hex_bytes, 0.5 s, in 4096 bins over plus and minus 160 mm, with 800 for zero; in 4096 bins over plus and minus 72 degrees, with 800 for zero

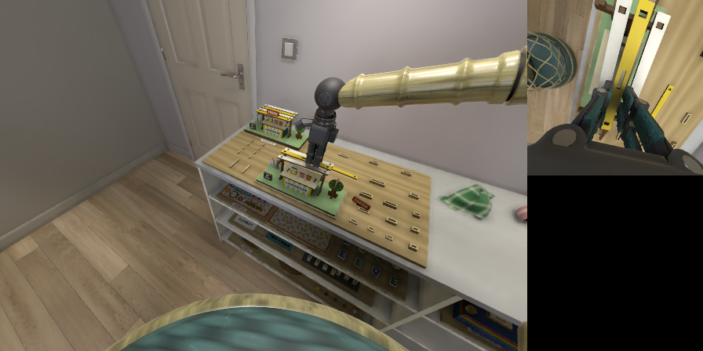R 181 452 555, -2 100 1, 51 0 86, 18. Base. Head 9 44. Camera 630, 0 69 72, 100 0 0

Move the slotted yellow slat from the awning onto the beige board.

7DF92370F80180080EED7800800800800800
